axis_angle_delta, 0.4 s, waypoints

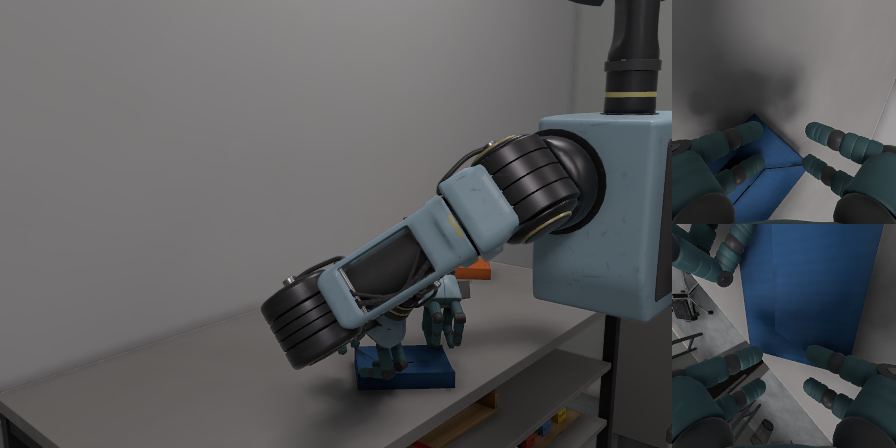R 358 -48 43, -32 30 -90, 64 -63 -44, 36, tips 19 -26 111, 19 26 111, -19 27 111, -19 -26 111. L 445 89 38, 53 6 -84, 84 11 54, 36, tips 19 26 110, 19 -26 111, -19 -27 111, -19 26 111. Base. Camera -268 865 496, 68 -70 -20, -72 -70 -1

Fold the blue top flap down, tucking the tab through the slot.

right position: 0.2 -0.2 1.7; rotation: -0.44 0.88 -0.16 0.1; gripper: 3.7; thumb: 0.0 0.0 0.0; index: 0.0 0.0 0.0; middle: 0.0 0.1 0.0; ring: 0.0 0.0 -0.1
left position: 0.0 0.3 1.3; rotation: 0.84 -0.43 -0.33 0.7; gripper: 3.6; thumb: 0.0 0.0 0.0; index: 0.0 0.0 0.0; middle: 0.0 -1.7 0.3; ring: 0.0 0.0 0.0
base: 0.0 0.0 0.0
